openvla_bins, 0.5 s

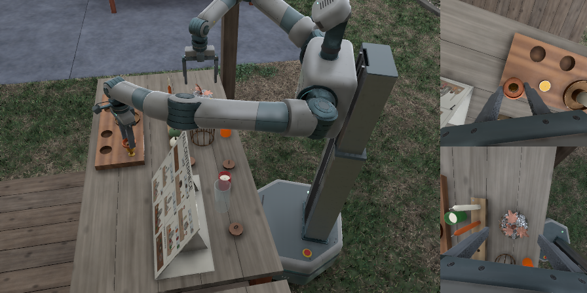R -92 -313 1603, -1 72 69, 99 -7 9, 128. L -374 -23 1391, -1 71 70, -60 -57 57, 54. Base. Camera 1065, 2 -72 -70

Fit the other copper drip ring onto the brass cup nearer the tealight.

128 128 128 128 128 128 254 127 142 141 128 128 128 88 128 128 128
